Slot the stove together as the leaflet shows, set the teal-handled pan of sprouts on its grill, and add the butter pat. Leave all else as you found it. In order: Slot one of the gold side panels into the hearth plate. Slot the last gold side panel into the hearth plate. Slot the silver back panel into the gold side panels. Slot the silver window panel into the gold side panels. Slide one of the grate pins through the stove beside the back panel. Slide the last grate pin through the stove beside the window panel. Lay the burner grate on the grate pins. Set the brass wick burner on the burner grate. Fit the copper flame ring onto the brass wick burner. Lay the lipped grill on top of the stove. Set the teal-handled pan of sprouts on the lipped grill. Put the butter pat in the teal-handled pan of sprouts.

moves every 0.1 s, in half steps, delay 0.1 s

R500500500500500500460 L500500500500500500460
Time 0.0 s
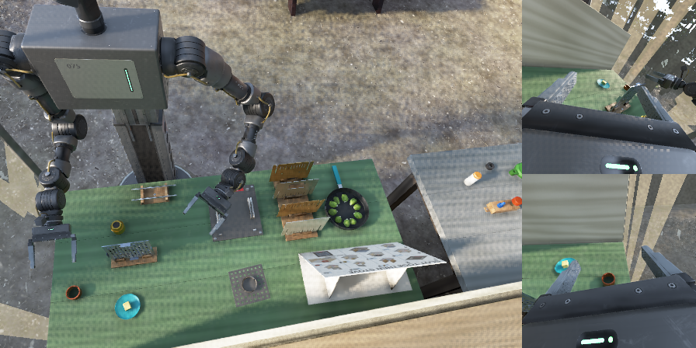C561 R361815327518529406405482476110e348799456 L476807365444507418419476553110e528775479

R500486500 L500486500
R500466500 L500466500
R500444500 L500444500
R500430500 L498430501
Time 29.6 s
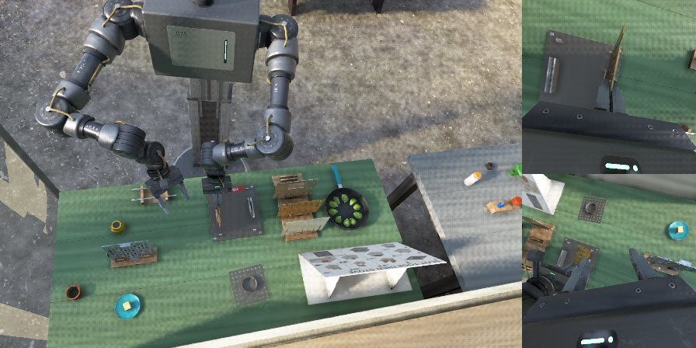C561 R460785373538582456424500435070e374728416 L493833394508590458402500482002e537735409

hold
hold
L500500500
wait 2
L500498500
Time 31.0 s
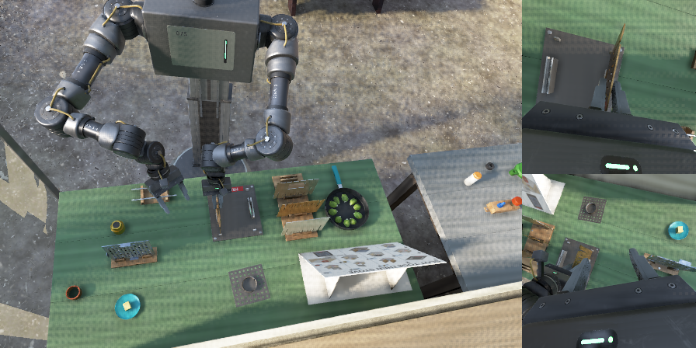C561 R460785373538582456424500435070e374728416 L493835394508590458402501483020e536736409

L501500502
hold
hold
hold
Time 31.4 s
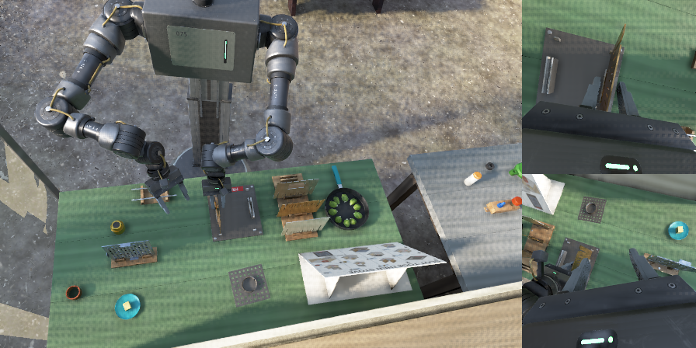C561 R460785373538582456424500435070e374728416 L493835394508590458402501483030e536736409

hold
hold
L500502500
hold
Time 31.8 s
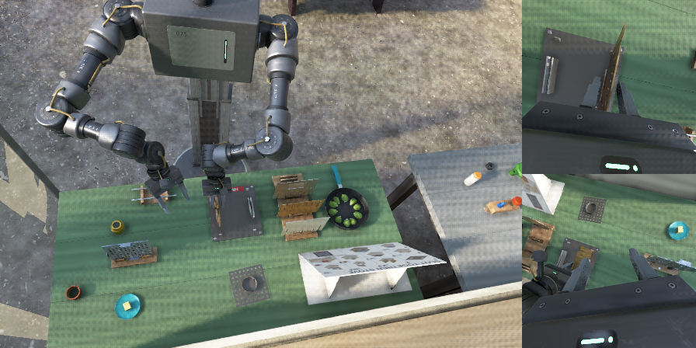C561 R460785373538582456424500435070e374728416 L493835394508590458402501483030e536736409

hold
hold
hold
L500476500
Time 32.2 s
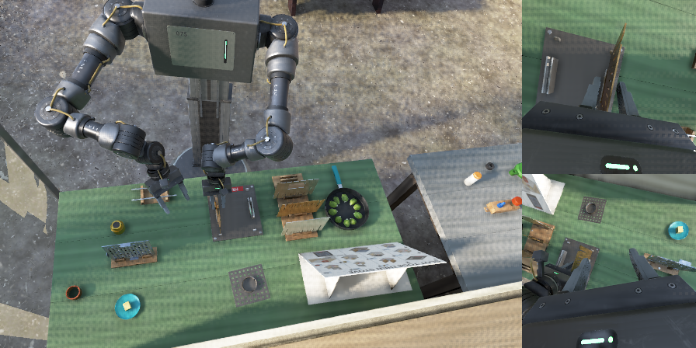C561 R460785373538582456424500435070e374728416 L493835394508590458402501483030e536736409

L500452500500500500510
L506432500500502500500
L514432504500506500500
L533432508500518500500
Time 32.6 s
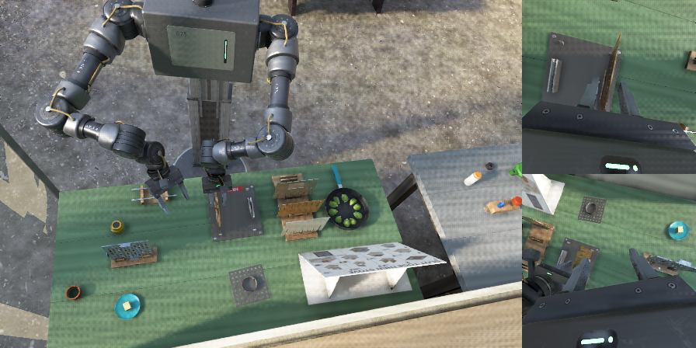C561 R460785373538582456424500435070e374728416 L494828394507590458401500483040e537731407

L549436511500530500500
L561438514500538500500
L564438517501540502500
L565440518501540502500e619442517
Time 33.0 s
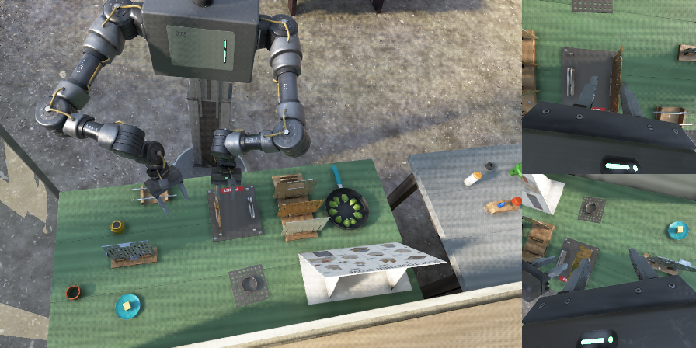C561 R460785373538582456424500435070e374728416 L502815396500590457400500500040e551721406

L565440518500540500500e623444527
L562442518500538500500e626456540
L564442517500540500500
L565450518500540500500
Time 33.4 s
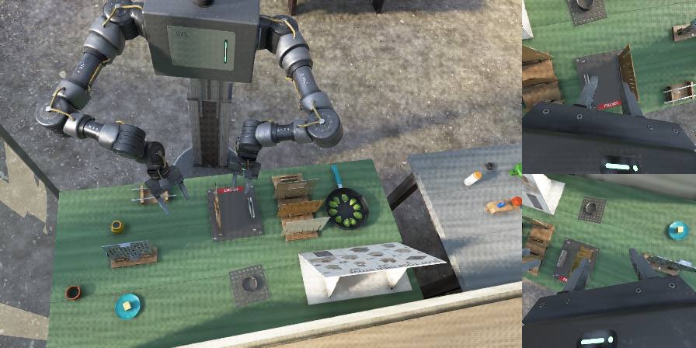C561 R460785373538582456424500435070e374728416 L514803399488590459404500527040e575710411

L567458517500540500500
L565472518500540500500
L562484518500540500500
L564498519500540500500
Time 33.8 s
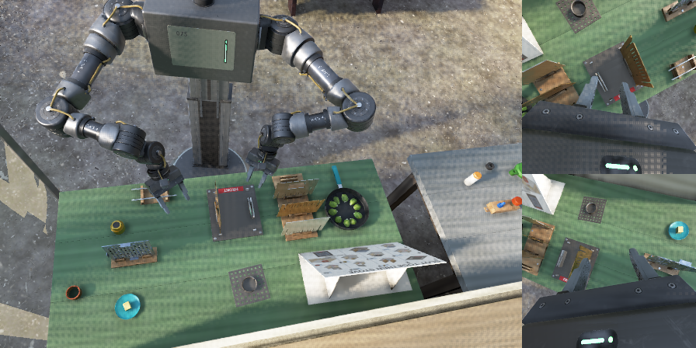C561 R460785373538582456424500435070e374728416 L529794403477590464416500554040e605707430

L564510519500540500500
L567524520500542500500
L565532518500542500500e555510577
L567540520500540500500
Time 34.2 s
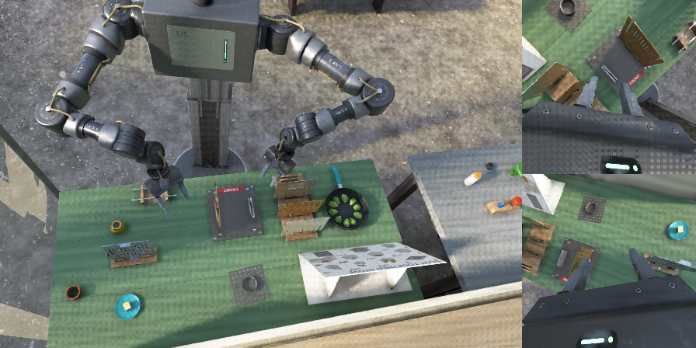C561 R460785373538582456424500435070e374728416 L540796406469590471431500573040e617710443

L565542518500540500500
L565544521500540500500
L565544521500540500500
L565544521500538500500
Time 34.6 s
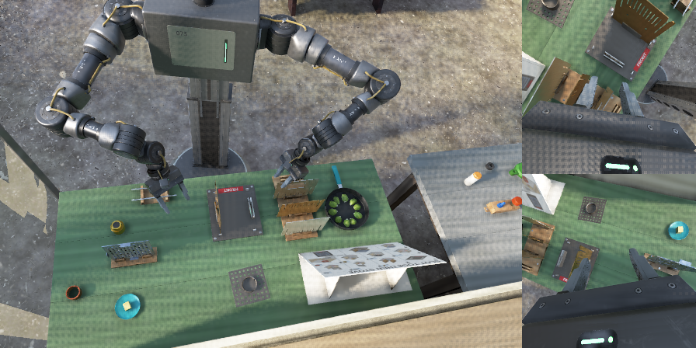C561 R460785373538582456424500435070e374728416 L553804410462590480454500589040e624712456

L561540519500536500500
L551532514500532500500
L537524510499524498500
L521514506
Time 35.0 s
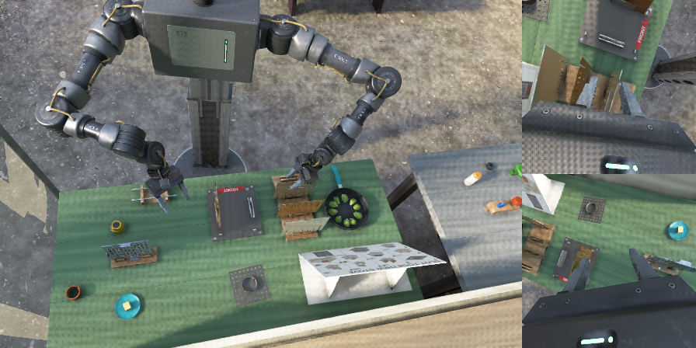C561 R460785373538582456424500435070e374728416 L565812414458590490476500597040e626713461

L505506503500504500500
hold
hold
hold
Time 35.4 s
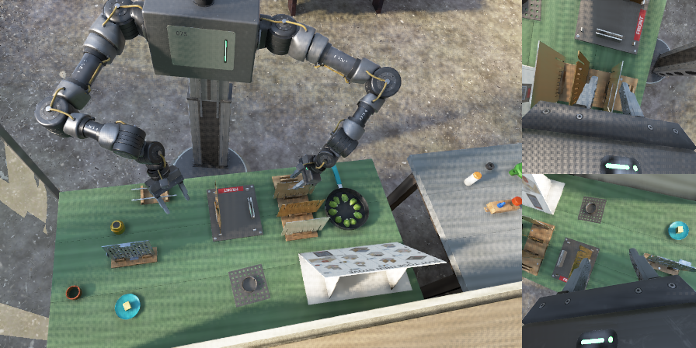C561 R460785373538582456424500435070e374728416 L567814415458590492482500598040e626714461

L510506481
L522514461
L532522442
L535528436e477510454
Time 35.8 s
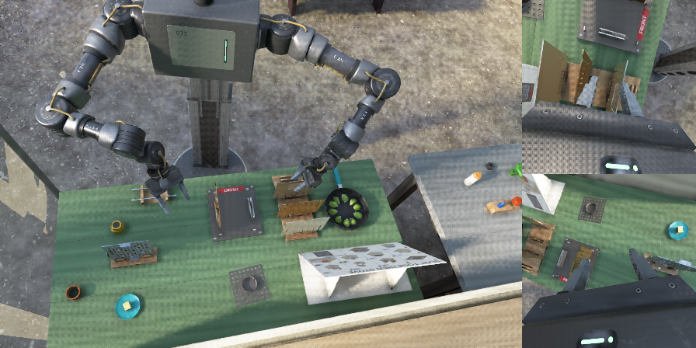C561 R460785373538582456424500435070e374728416 L569815411458590492482500598040e625714459

L533538443500500497500e474514454
L525546458e475520461
L513552478e478528471
L505554490e481530477
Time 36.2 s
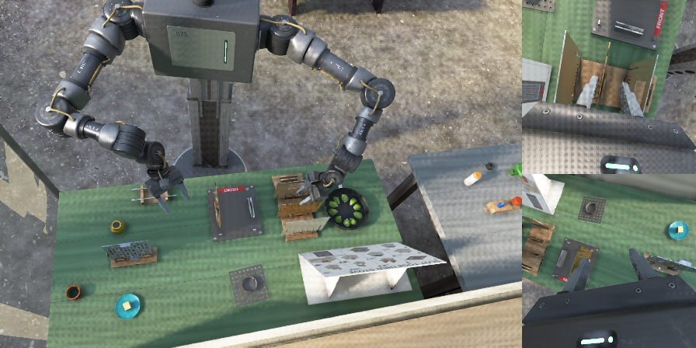C561 R460785373538582456424500435070e374728416 L575822400458591493482500598040e620717450

L500552500
L498546501
L500528500
hold
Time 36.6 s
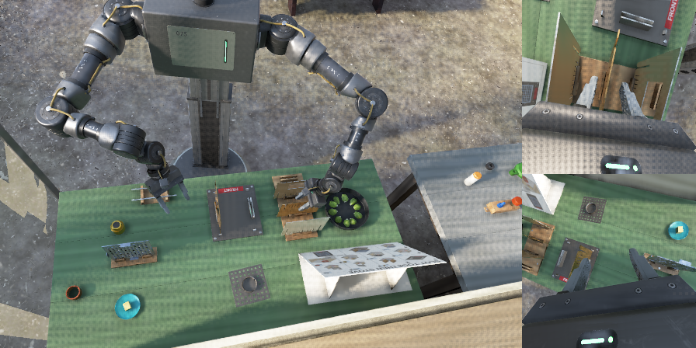C561 R460785373538582456424500435070e374728416 L576832399459591493482500598040e617723447

hold
L501498502500500500460
hold
L500500500
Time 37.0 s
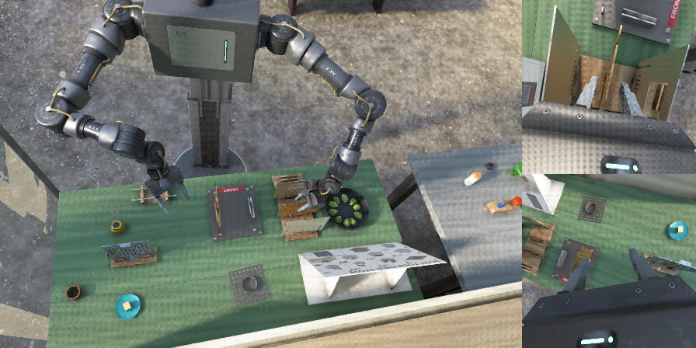C561 R460785373538582456424500435070e374728416 L576834399459591493482500598040e617724446

hold
hold
hold
hold
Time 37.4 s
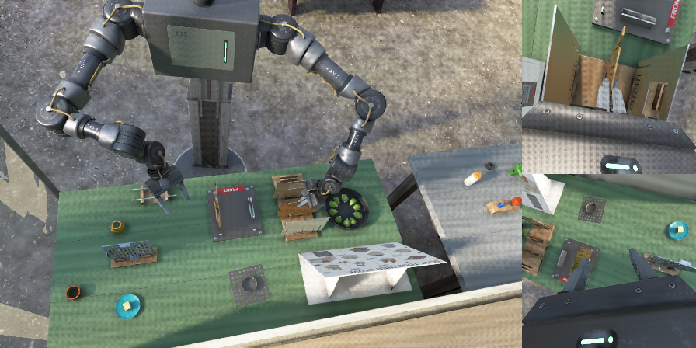C561 R460785373538582456424500435070e374728416 L576834399459591493482500598002e617724446

hold
L498474501
L496448501500498500500
L486422499500490500500
L476410499500480500500
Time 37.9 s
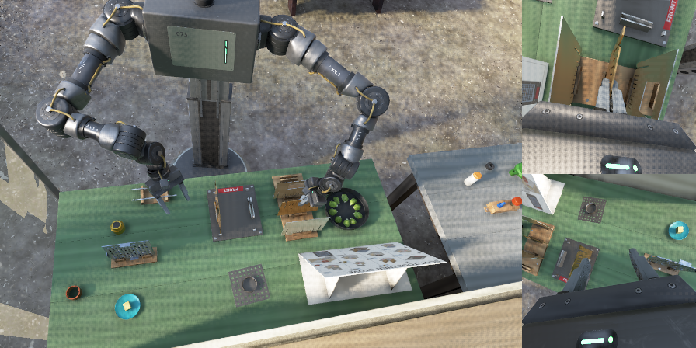C561 R460785372538582456424500435070e374728416 L576828399459591492481500598002e618721448

L464402501498468501500
L459400501498462501500
L453400500501458502500
L453398498501458502500
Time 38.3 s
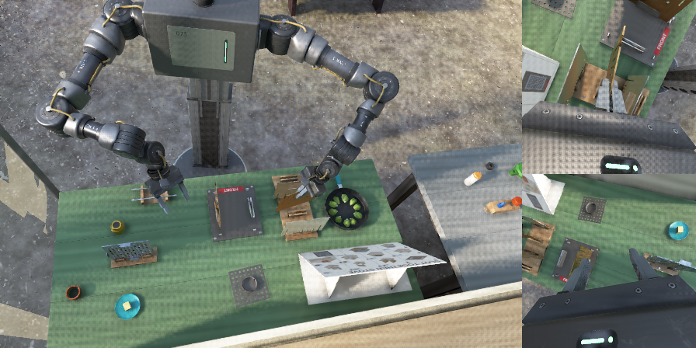C561 R460785373538582456424500435070e374728416 L568807399462591482457500590002e624712456

L455400499500458500500e506462508
L453402500498458501500
L454412502500458500500
L456426501500458500500
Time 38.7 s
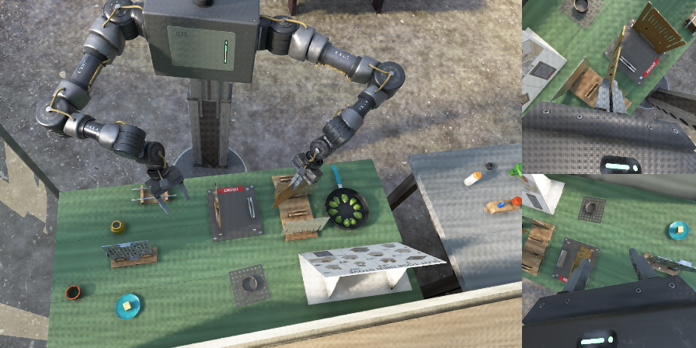C561 R460785373538582456424500435070e374729416 L560790399468591473435500576002e625707457

L455448499500458500500
L455474499501458502500
L455500499501458502500
L456522501500458500500
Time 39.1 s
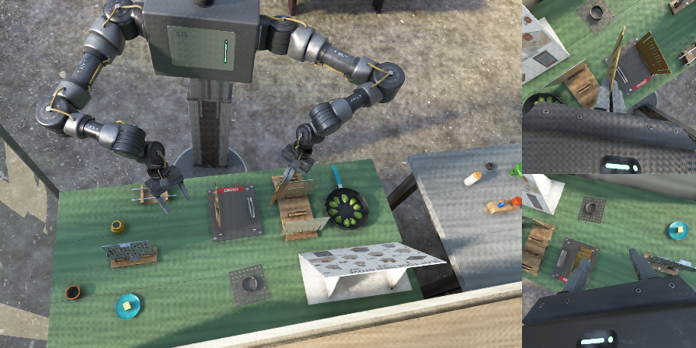C561 R460785373538582456424500435070e374728416 L552782399477591465416500555002e621702451

L456550503500458500500e441514421
L457570505500458500500e432530416
L457584505500458500500e422544414
L458590507500458500500e412554418
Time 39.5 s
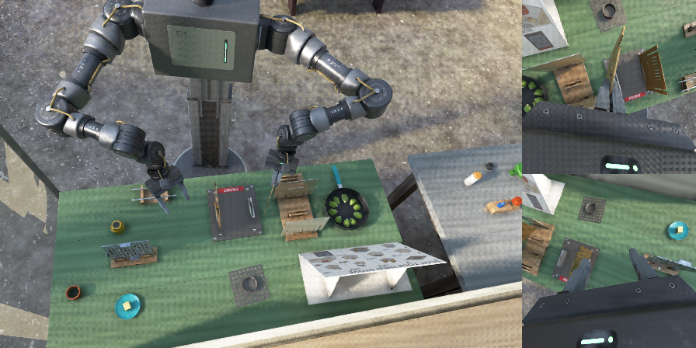C561 R460785373537582456424500435070e374728416 L543793399488591459404500529002e611705436

L457590505501458502500
L455592506503458500500
L458588507502458499500
L460584505500460500500
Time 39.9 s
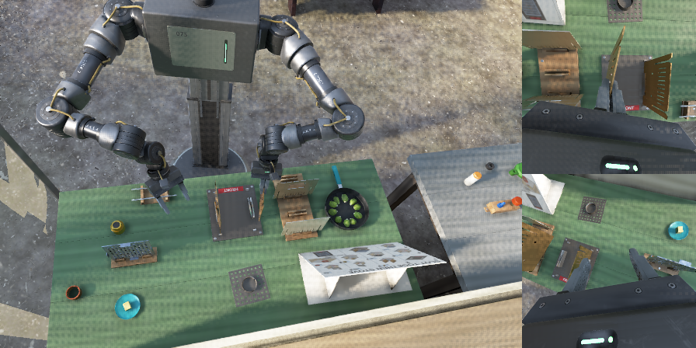C561 R460785373537582456424500435070e374728416 L535811400500591458400500501002e593717421

L471572506500470500500
L483556504500482500500
L494532502
L500512503
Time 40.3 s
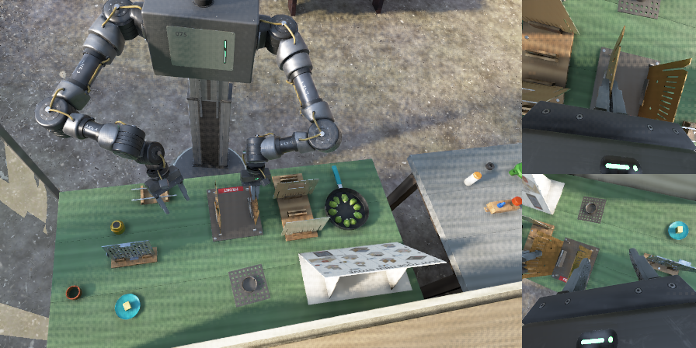C561 R460785373538582456424500435070e374728416 L529825400508591458402500482002e577729415

hold
hold
hold
hold
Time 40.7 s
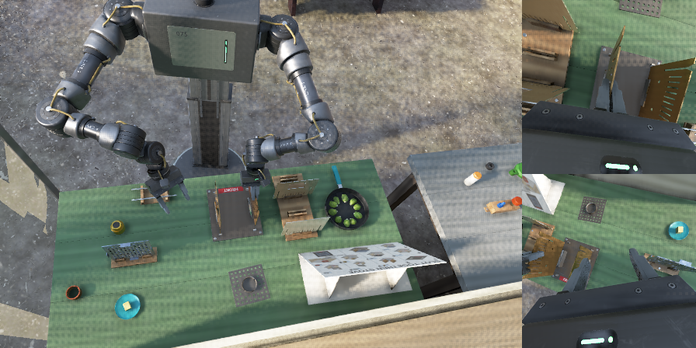C561 R460785373538582456424500435070e374728416 L529826401507591458402500482002e577731415

hold
L499506498
L499516498
L499522498
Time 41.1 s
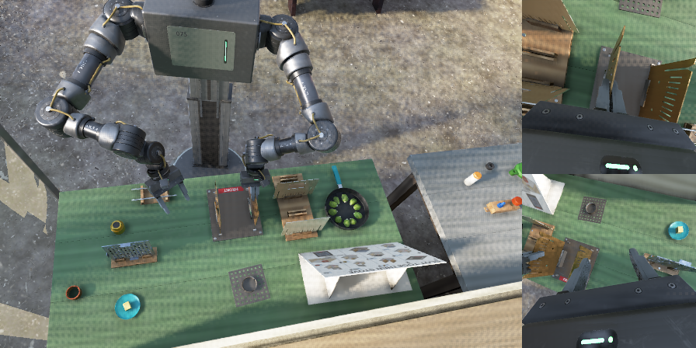C561 R460785373538582456424500435070e374728416 L529827400507591459402500482002e577731415

L500522500
L500520500
L498520501e497510503
L498520501e497510503
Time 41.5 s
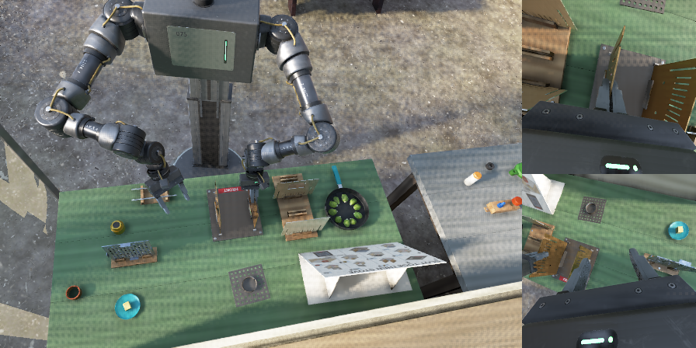C561 R460785373538582456424500435070e374728416 L529832400508591458402500482002e577735416

L500520503e495510504
L500512503
hold
hold
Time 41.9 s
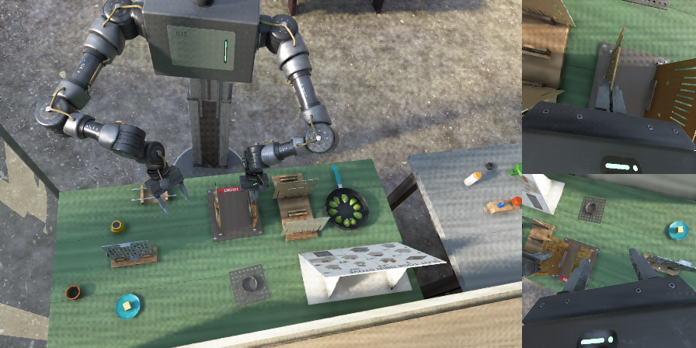C561 R460785373538582456424500435070e374728416 L529834400507591459402500482002e576736417

hold
L500500500
L500498500
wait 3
L500500500500500500528
hold
